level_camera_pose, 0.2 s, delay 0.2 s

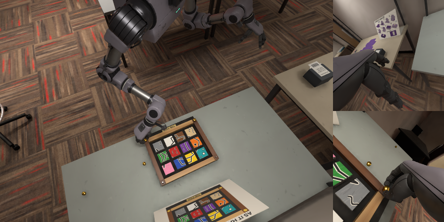R -163 970 366, 0 100 0, -80 0 -60, 11, tips 13 33 125, 22 60 126, 5 58 126, -12 41 59, -27 39 53. L 451 755 862, 0 100 0, -94 0 34, 96, tips 15 12 123, 26 -105 124, 5 -106 125, -16 -106 122, -40 -102 103. Base. Camera 1031, -4 87 49, 100 5 0
R459743342500600500420500440011t500500500i500500500m500500500r500500500l500500500 L613689466500600500406500534096t500500500i500500500m500500500r500500500l500500500 B500500500

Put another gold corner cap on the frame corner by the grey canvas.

R459745341500600500420500440000t501508498i500495499m500497499
